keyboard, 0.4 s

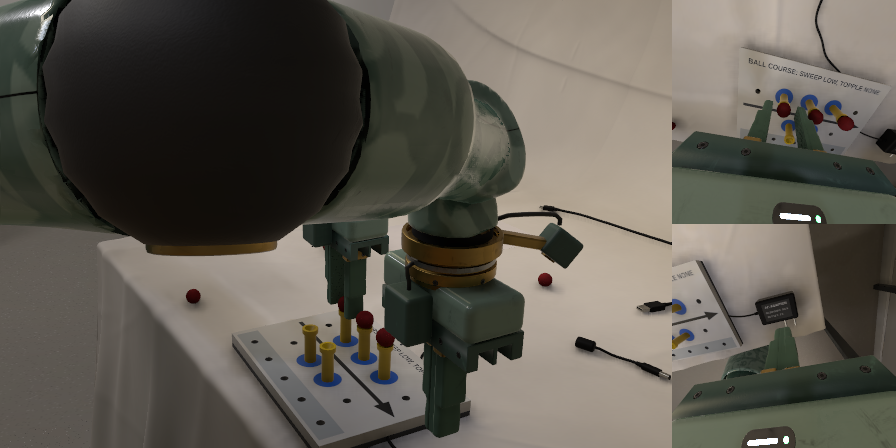R 82 322 467, 1 100 0, 45 0 -89, 0. L 11 355 741, 0 100 1, 45 1 -89, 32. Base. Camera 1168, 0 34 94, 100 0 0

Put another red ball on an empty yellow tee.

L> a1 r27 w9
